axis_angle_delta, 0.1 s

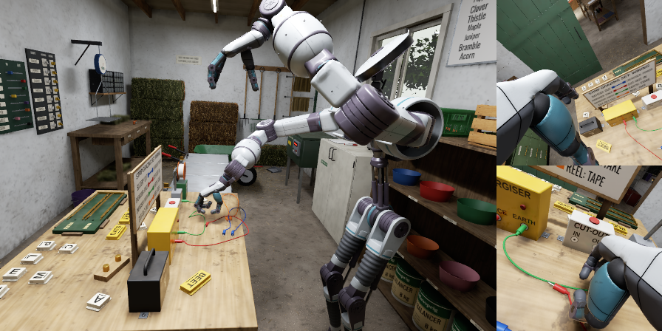R 744 -170 45, 5 19 -98, 96 -27 0, 11, tips 24 36 133, 26 81 135, 8 54 93. L 697 137 655, 0 0 -100, -100 0 0, 119, tips 21 14 152, 30 -130 154, 6 -130 154. Base. Camera 867 1074 643, -23 -94 -26, -97 23 6

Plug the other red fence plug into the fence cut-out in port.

right position: 0.4 2.4 -2.0; rotation: 0.00 0.00 -1.00 3.2; gripper: 1.1; thumb: 0.0 0.0 0.0; index: 0.0 0.0 0.1; middle: 0.0 0.0 0.0
left position: 0.1 0.1 0.0; rotation: -0.91 0.41 -0.01 0.1
base: 0.0 0.0 0.0
